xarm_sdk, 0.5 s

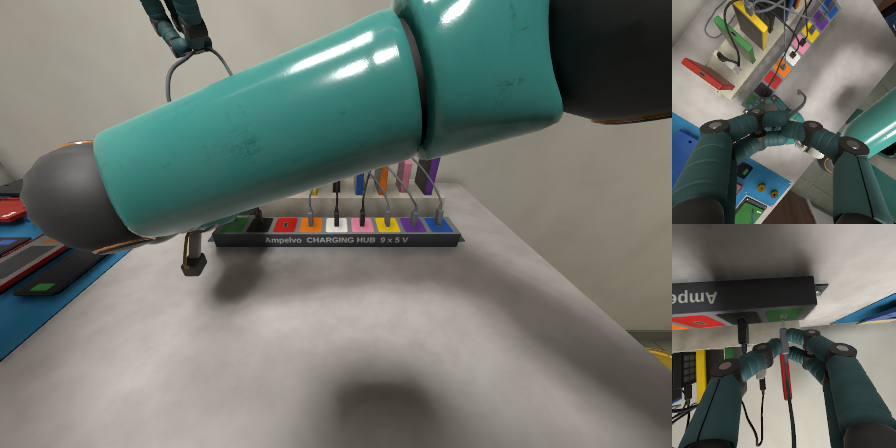R 538 179 67, 85 10 -51, -9 99 6, 2, tips 0 -9 144, 12 10 146, -12 10 146. L 511 150 278, 1 -30 -95, -79 -59 18, 0, tips 0 6 130, 12 -4 131, -12 -3 131. Base. Head 0 33. Camera 197 0 257, 84 0 -54, 0 -100 0
right.set_servo_cartesian([537.5, 179.0, 66.7, 173.8, 59.1, 179.8])
right.set_gripper_position(10)
right.move_thumb(0.0, -9.0, 144.4)
right.move_index(11.5, 9.7, 146.2)
right.move_middle(-11.5, 9.6, 146.4)
left.set_servo_cartesian([511.3, 150.0, 278.1, 169.5, -14.1, -50.5])
left.set_gripper_position(0)
left.move_thumb(0.0, 5.8, 129.6)
left.move_index(11.5, -3.7, 130.5)
left.move_middle(-11.5, -3.0, 130.7)
base.move(0.0, 0.0, 0.0)
head.move(-0.1, 33.0)

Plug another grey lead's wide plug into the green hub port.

right.set_servo_cartesian([538.0, 178.9, 67.8, 173.8, 59.2, 179.8])
right.set_gripper_position(0)
right.move_thumb(0.0, 24.0, 122.4)
right.move_index(11.5, -18.3, 130.2)
right.move_middle(-11.5, -18.9, 129.9)
left.set_servo_cartesian([511.6, 147.3, 266.8, 168.4, -9.8, -37.0])
left.move_thumb(0.0, -1.6, 124.5)
left.move_index(11.5, 2.7, 126.6)
left.move_middle(-11.5, 2.6, 127.0)
base.move(0.0, -0.1, 0.0)
